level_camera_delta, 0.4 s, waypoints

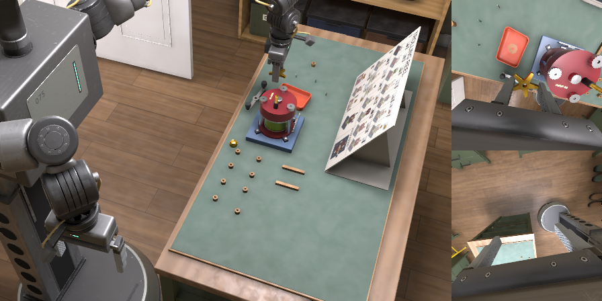R -232 960 570, 0 100 0, -96 0 27, 110. L 180 1247 1398, 0 100 0, -31 0 -95, 47. Base. Camera 1418, 1 76 65, 100 -2 0

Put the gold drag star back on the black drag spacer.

R500500500500499500500 L492451404500468501492 B500500500
